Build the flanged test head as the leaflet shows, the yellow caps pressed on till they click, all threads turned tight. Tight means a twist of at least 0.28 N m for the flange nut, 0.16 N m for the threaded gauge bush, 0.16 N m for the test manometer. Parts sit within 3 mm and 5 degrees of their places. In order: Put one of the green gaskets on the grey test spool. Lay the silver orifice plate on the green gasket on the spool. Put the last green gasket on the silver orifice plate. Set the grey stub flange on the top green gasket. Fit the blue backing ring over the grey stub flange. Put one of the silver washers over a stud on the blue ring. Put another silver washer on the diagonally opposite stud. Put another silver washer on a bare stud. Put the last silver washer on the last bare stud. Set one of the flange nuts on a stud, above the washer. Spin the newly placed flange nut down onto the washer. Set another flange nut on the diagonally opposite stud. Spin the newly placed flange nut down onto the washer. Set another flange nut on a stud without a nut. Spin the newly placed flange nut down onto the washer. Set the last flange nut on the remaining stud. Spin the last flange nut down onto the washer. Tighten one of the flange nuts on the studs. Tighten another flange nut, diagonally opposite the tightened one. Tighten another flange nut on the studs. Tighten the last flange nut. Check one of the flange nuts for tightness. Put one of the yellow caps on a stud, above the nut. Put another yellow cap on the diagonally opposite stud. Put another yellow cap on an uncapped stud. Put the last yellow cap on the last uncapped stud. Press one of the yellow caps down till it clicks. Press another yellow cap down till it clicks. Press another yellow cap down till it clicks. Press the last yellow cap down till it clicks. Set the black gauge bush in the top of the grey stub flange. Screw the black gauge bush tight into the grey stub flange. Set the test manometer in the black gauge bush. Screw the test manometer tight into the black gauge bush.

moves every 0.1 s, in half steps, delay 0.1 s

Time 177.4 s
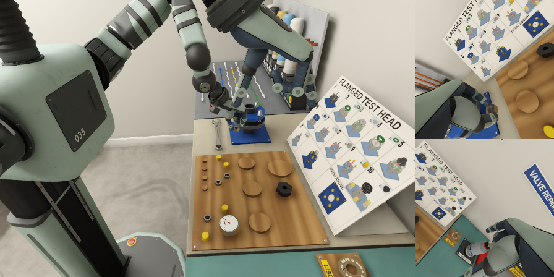C536 R519536321499600500599501488061t513489603i513589604m505537562r491534556e443487282 L519607419500600500404500472006t513474604i513447605m505462553r492465547e471509451

L548478597501514498500
L548482597500514500500
L548484597502514501500
L548488597503514499500
L548492597503514499500
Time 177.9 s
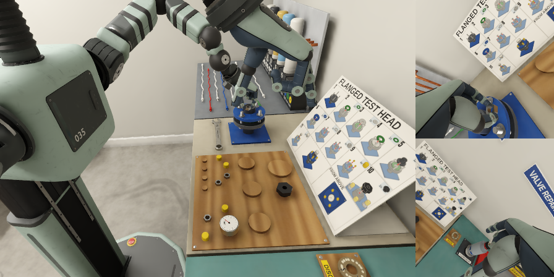C536 R519536321499600500599501488061t513489603i513589604m505537562r491534556e443487282 L532603445500600500401500484006t513474604i513447605m505462553r492465547e456518471

L545502591501512498500
L542510584501512498500
L529520561502510501500
L516522536502506501500
L506512513501502498500
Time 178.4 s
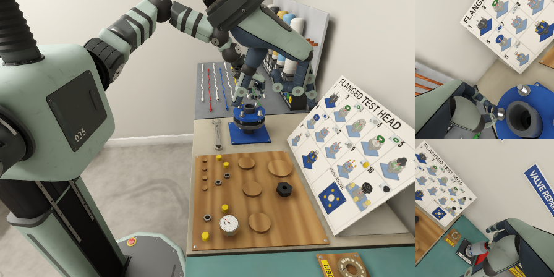C536 R519536321499600500599501488061t513489603i513589604m505537562r491534556e443487282 L542607465500600500400500494006t513474604i513447605m505462553r492465547e456523473

L499502502
hold
hold
hold
hold
L497498497
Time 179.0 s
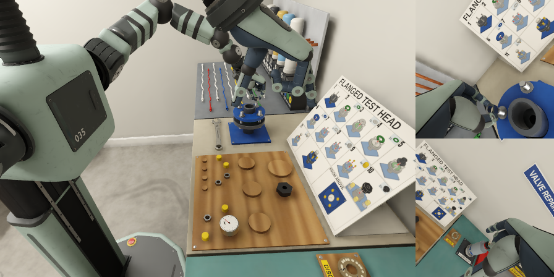C536 R519536321499600500599501488061t513489603i513589604m505537562r491534556e443487282 L542608465501600500400501493006t513474604i513447605m505462553r492465547e456524473

L498498495
L498496495
hold
hold
hold
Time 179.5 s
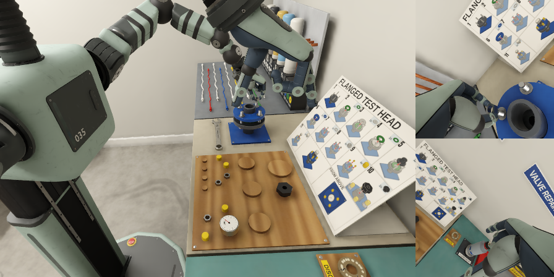C536 R519536321499600500599501488061t513489603i513589604m505537562r491534556e443487282 L542607465501600500400501493006t513474604i513447605m505462553r492465547e456524473

L496502499t503487496r500499500
L496504499
L496506499
L498504499
L498502499
L498500499500502500500t500487496
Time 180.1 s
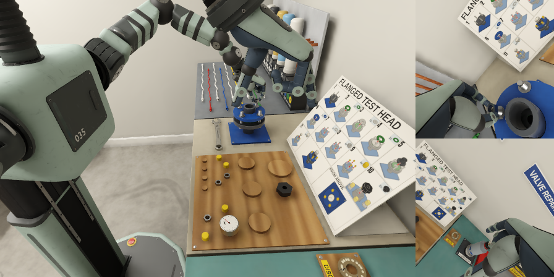C536 R519536321499600500599501488061t513489603i513589604m505537562r491534556e443487282 L542609465501600500400501493006t515474604i513447605m505462553r492464547e457524473

L498500499
L500500500
L500500500
L498500499
L498500499
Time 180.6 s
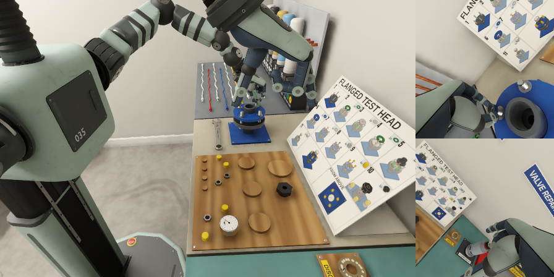C536 R519536321499600500599501488061t513489603i513589604m505537562r491534556e443487282 L542610465500600500400500494006t514474604i513447605m505462553r492464547e458525473

hold
L498498499
L498500499
hold
L496500499
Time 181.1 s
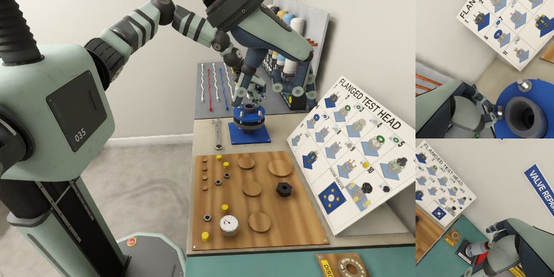C536 R519536321499600500599501488061t513489603i513589604m505537562r491534556e443487282 L543611465500600500400500494006t514474604i513447605m505462553r492464547e458525473

L496500499
L496502499
hold
hold
hold
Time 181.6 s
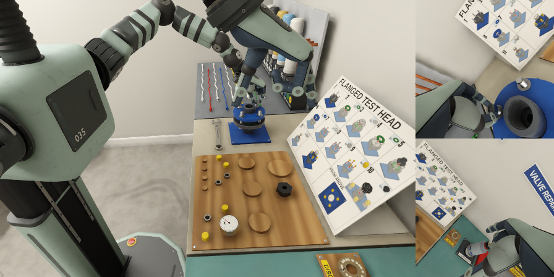C536 R519536321499600500599501488061t513489603i513589604m505537562r491534556e443487282 L542611465500600500400500494006t514474604i513447605m505462553r492464547e458525473

L498502499
L498506499
L497508497
L497506497500506500500
L499502497500546500500e500516506
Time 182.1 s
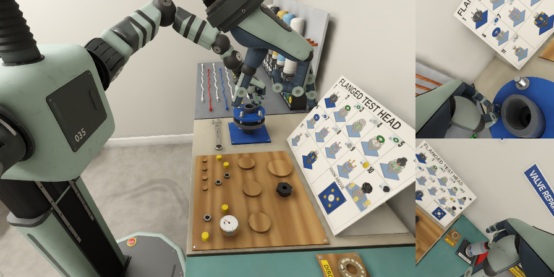C536 R519536321499600500599501488061t513489603i513589604m505537562r491534556e443487282 L543613465500600500400500500006t514474604i513448605m505462553r492464547e458526472

L498502499500588500500
L498502499500608500500
L498500499500606500500t500490497i502510497
L496500499500570500500t499497499i500503499
Lt499500500i500499500
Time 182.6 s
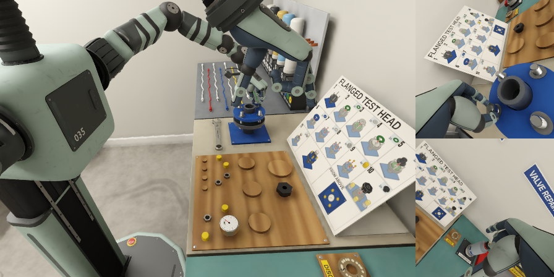C536 R520536321499600500599501488061t513489603i513589604m505537562r491534556e443487282 L543613465500600500427500568007t514474604i513447605m505462553r492464547e465531470

Lt499500500
L494500498500500500500t500501500i500499500
Lt500501500i500499500
Lt500503500i500498500
Lt500506500i500494500m500501503r500501502
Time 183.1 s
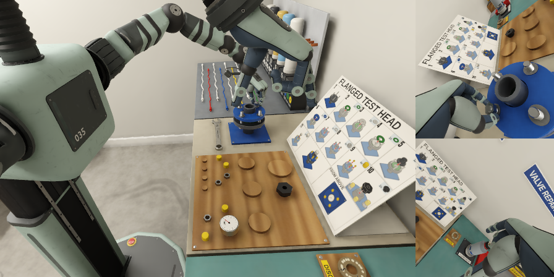C536 R519536321499600500599501488061t513489603i513589604m505537562r491534556e443487282 L543613465500600500428500569010t514476604i513444605m505462553r492464547e465531469

Lt499506500m500500505r500502505
Li500496500m500500505r500502506
Lm500500505r500501505
L498496499m500500504r500500504
L497496497m500501504
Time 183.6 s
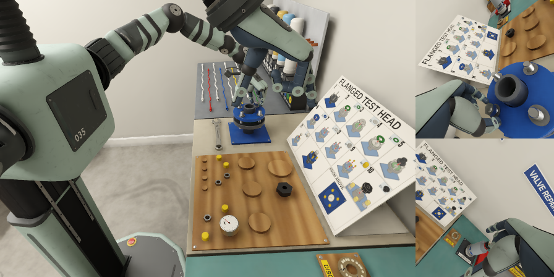C536 R519536321499600500599501488061t513489603i513589604m505537562r491534556e443487282 L543613465500600500428500569018t513482604i513439605m505463560r492466554e465531469

L486496486
L479496477
L498496478
L521498485
L532498502
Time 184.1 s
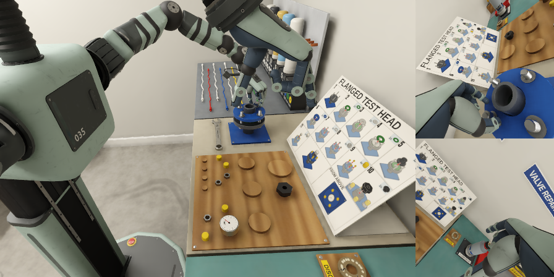C536 R519536321500600500599500488061t513489603i513589604m505537562r491534556e443487282 L543613461500600500428500569019t513483604i513439605m505464562r492466555e465530469

L529498520
L516498535
L500498537t494493500
L478498528
L461496512t500499500
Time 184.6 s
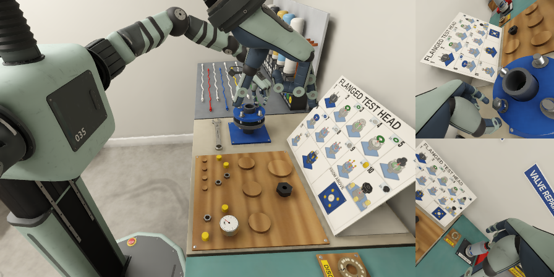C536 R520536321499600500599501488061t513489603i513589604m505537562r491534556e443487282 L545613469500600500428500569017t512481605i513439605m505464562r492466555e467533468

L456496491
L463496474
L479500461i501504500
L497498460i501508499
L519496469
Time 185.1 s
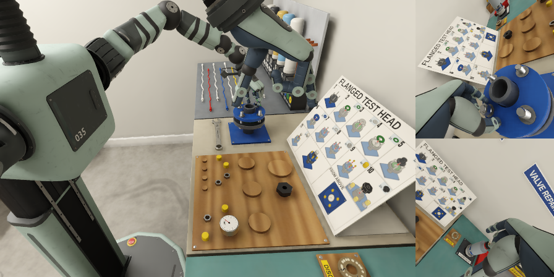C536 R519536321499600500599501488061t513489603i513589604m505537562r491534556e443487281 L539613463500600500428500569018t513482605i513439606m505464562r492466555e462528471

L534498486i500501500
L535500505
L529500520
L516498535t495497500
L500498537t494494499
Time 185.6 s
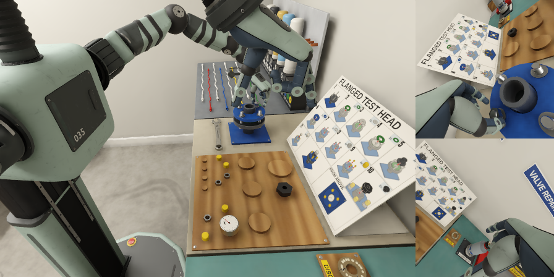C536 R519536321499600500599501488061t513489603i513589604m505537562r491534556e443487282 L546613465500600500428500569021t514485605i513440606m505464562r492466555e469533467

L478498528
L461496512t500499500
L456494491
L463496474
L479500461e489492506
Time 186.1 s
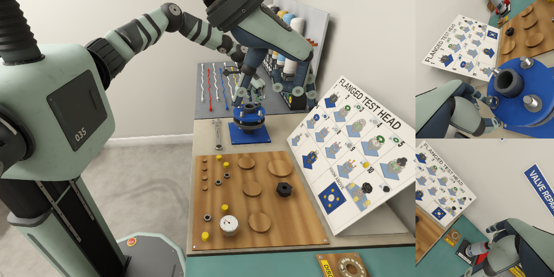C536 R519536321499600500599501488061t513489603i513589604m505537562r491534556e443487281 L540613467501600500428501569021t512482605i511433606m505464562r492466555e463529471

L497498460i502507499
L518496471i501505499
L532500485i500501500
L535500503
L529498520
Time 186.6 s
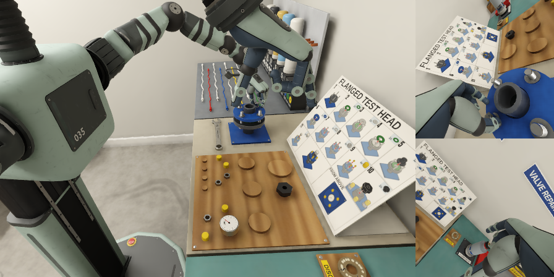C536 R519536321499600500599501488061t513489603i513589604m505537562r491534556e443487282 L544614462499600500428500569021t517485605i513440605m505464562r492466555e467531468

L516496535
L503498536t494494499
L495498524
L493496508t500499500
hold
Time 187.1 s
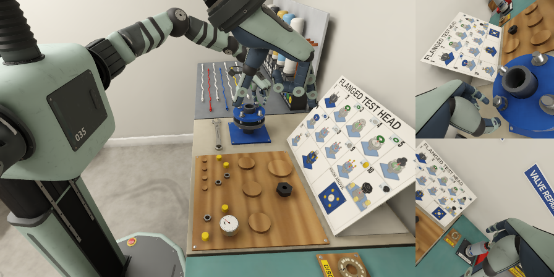C536 R520536321499600500599501488061t513489603i513589604m505537562r491534556e443487282 L546613469500600499428500569017t512482604i513440606m505464562r492466555e468534468

hold
hold
hold
L481498503
L464498505
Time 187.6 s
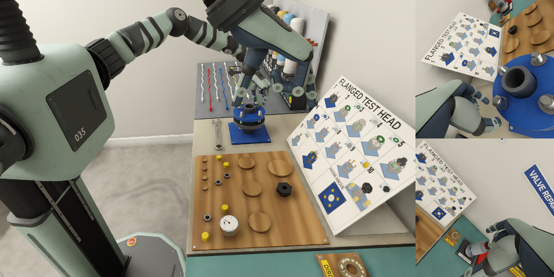C536 R520536321499600500599501488061t513489603i513589604m505537562r491534556e443487282 L545614469500600500428500569018t513482605i513440606m505464562r492466555e467533468

L458496492
L463496474
L478498459
L494498457i502508499
L517496468i501506499
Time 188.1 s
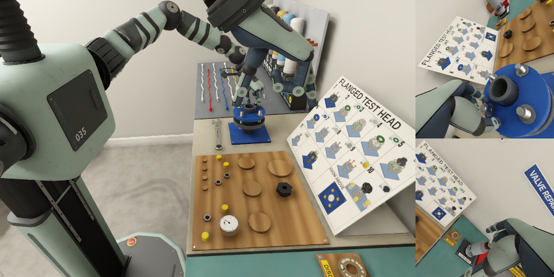C536 R519536321499600500599501488061t513489603i513589604m505537562r491534556e443487281 L539613463500600500428500569018t513482605i513439606m505464562r492466555e462528471

L534498486i500501500
L536500506
L530500523
L516498535t495497499
L499496536t494494499
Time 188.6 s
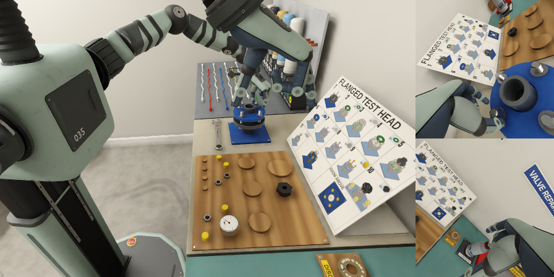C536 R519536321499600500599501488061t513489603i513589604m505537562r491534556e443487282 L546614466500600500428500569020t514484605i513440606m505464562r492466555e469533467

L476496527t498497499
L461496510t500499500
L458496492
L465496475t501501500
L479498461
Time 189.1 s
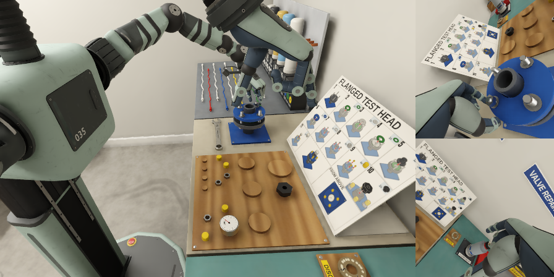C536 R519536321499600500599501488061t513489603i513589604m505537562r491534556e443487281 L540613467501600500428501569020t512481604i511433606m505464562r492466555e463529471

L495498459i502508499
L517498468
L533500483i500501500
L535500505
L530498523
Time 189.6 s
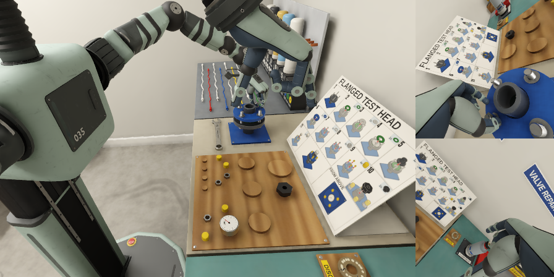C536 R519536321499600500599501488061t513489603i513589604m505537562r491534556e443487282 L544614462499600500428500569020t517485605i513440605m505464562r492466555e467530468

L516496535
L499498536t495494500
L476498527
L461498512t499499500
L458496492
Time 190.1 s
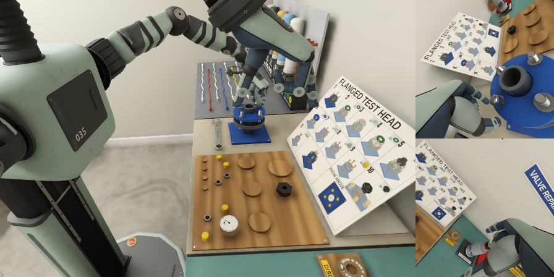C536 R520536321499600500599501488061t513489603i513589604m505537562r491534556e443487282 L543614469500600500428500569017t512481605i513440606m505464562r492466555e466532469

L465496473e473484515
L480498460
L495498459t501500500i502507499
L516496470i501505499
L532498485i500501500
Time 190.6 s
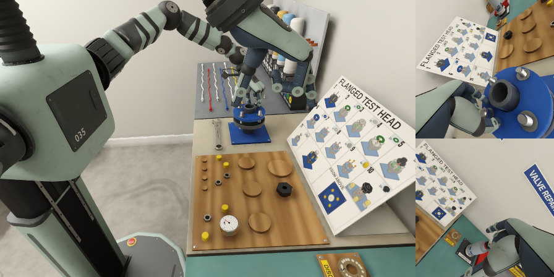C536 R519536321500600500599500488061t513489603i513589604m505537562r491534556e443487282 L541613462500600500428500569017t513482604i513440605m505464562r492466555e464529470

L535500503
L530500521
L516496535t495497500
L499498536t494494499
L476498527
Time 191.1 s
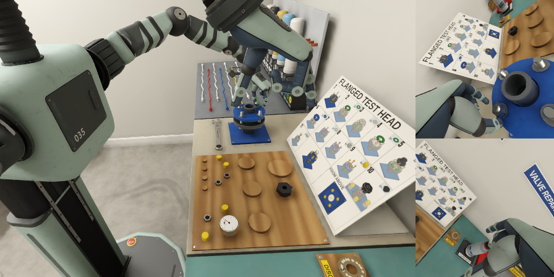C536 R520536321499600500599501488061t513489603i513589604m505537562r491534556e443487282 L546614468500600500428500569018t513483605i513439606m505464562r492466555e468534468

L461496512t500499500
L458496492
L465496475
L479498461
L495498459i502507499
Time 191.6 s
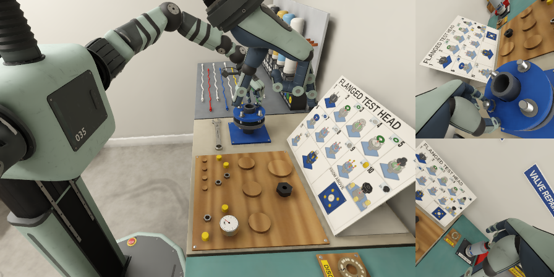C536 R519536321499600500599501488061t513489603i513589604m505537562r491534556e443487282 L539614465500600500428500569019t512482605i512436606m505464562r492466555e462529471

L517498468i501506499
L532498485i500501500
L536500506
L530500521
L516498535
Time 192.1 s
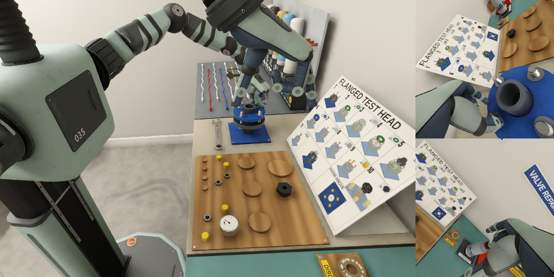C536 R519536321499600500599501488061t513489603i513589604m505537562r491534556e443487282 L545614464499600500428500569022t517487605i513439605m505464562r492466555e468532467

L501498535t495494499
L493498523
L493496508t500499500
hold
hold
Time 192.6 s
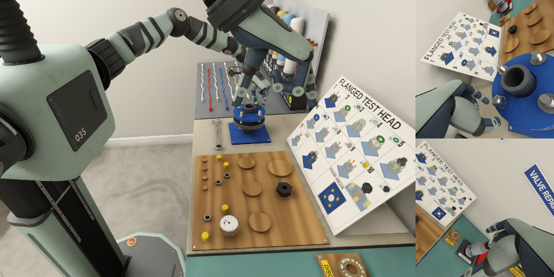C536 R519536321499600500599501488061t513489603i513589604m505537562r491534556e443487282 L546614469500600500428500569017t512481605i513439606m505464562r492466555e468534468

L481498503
L464498505
L458496492
L465496473
L478498459
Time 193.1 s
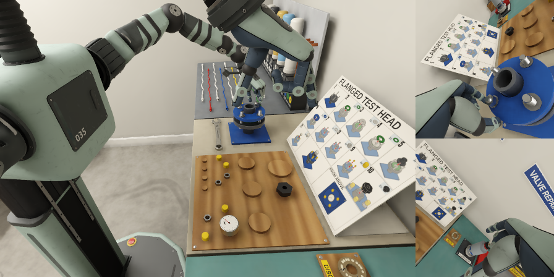C536 R520536321499600500599501488061t513489603i513589604m505537562r491534556e443487282 L540614467501600500428501569021t513482605i511433606m505464562r492466555e463530471

L494498457i502508499
L516496470
L534498486i500501500
L536500506
L530500521
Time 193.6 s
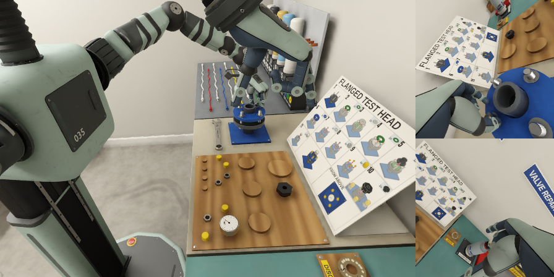C536 R519536321499600500599501488061t513489603i513589604m505537562r491534556e443487282 L544614462499600500428500569020t517485605i513440605m505464562r492466555e467530467

L514498534t495497499
L499498536t494495499
L476498527t498497499
L463496511t500499500
L459494490t501500500
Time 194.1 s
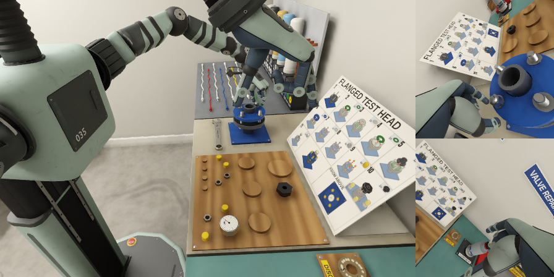C536 R520536321499600500599501488061t513489603i513589604m505537562r491534556e443487282 L543614469500600499428500569017t512481604i513439606m505464562r492466555e466532469

L465496475
L479500461e489492506
L495498459i502507499e503496497
L516496470i501505499e521504485
L532498485i500501500
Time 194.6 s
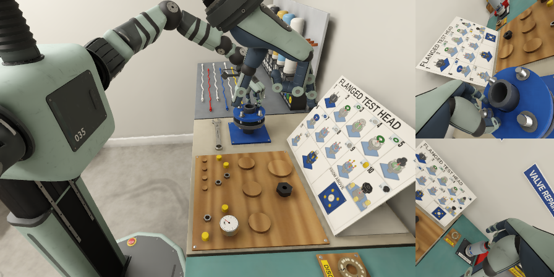C536 R519536321500600500599500488061t513489603i513589604m505537562r491534556e443487282 L541614462500600500428500569017t512482604i513440605m505464562r492466555e464529470

L535502505
L530500521
L516498535t496497500
L499496536t495494500
L476498527
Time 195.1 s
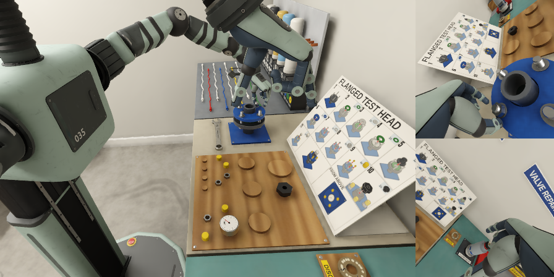C536 R520536321499600500599501488061t513489603i513589604m505537562r491534556e443487282 L546614468500600500428500569018t513483605i513439605m505464562r492466555e468534467

L462496513t500499500
L458496492
L465496473
L479498461t500501500
L495498459i502507499
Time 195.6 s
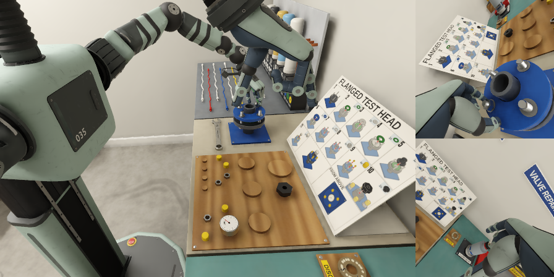C536 R519536321499600500599501488061t513489603i513589604m505537562r491534556e443487282 L539614465500600500428501569019t513482605i512436606m505464562r492466555e462529471

L516496470i501505499
L532498485i500501500
L536500506
L530500521
L514498534t496497499
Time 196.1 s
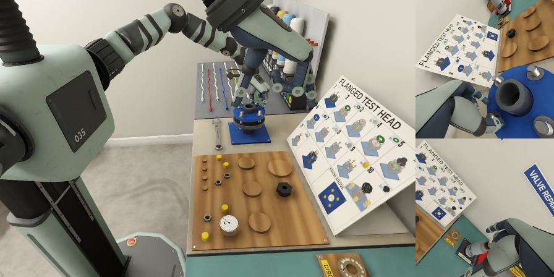C536 R519536321499600500599501488061t513489603i513589604m505537562r491534556e443487282 L546614464500600500428500569023t516487605i513439605m505464562r492466555e468532467

L499498536t495494499
L476496527t498496499
L461496512t500499500
L458494492
L465496475
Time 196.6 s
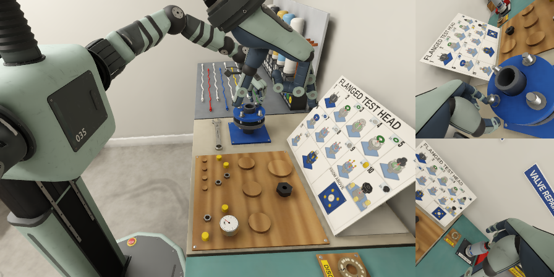C536 R519536321499600500599501488061t513489603i513589604m505537562r491534556e443487282 L541614469501600500428501569019t512482604i511436606m505464562r492466555e464531470

L479500461
L495500459i502508499
L517496468
L532498485i500501500
L535500505
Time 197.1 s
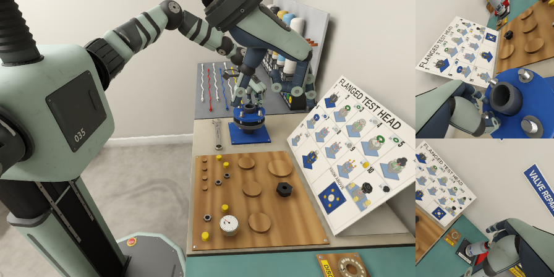C536 R519536321500600500599500488061t513489603i513589604m505537562r491534556e443487282 L543614461500600500428500569017t513482604i513440605m505464562r492466555e466529468

L530500523
L516496535
L501496535t495495499
L493498523
Lt500499500
